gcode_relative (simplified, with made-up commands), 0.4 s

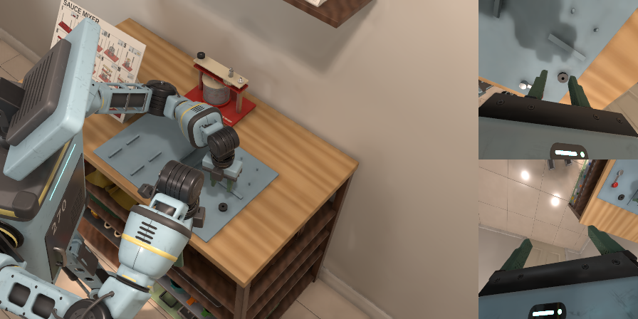R 418 -112 398, 0 0 -100, 0 100 0, 110. L 442 277 88, 0 1 -100, 97 -25 0, 42. Base. Camera 582 -729 1450, -6 63 -77, 99 15 5

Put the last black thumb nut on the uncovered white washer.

T2 G91 G1 X9.4 Y-27.6 Z-23.4 A-0.1 B-0.2 C2.3 S41.7
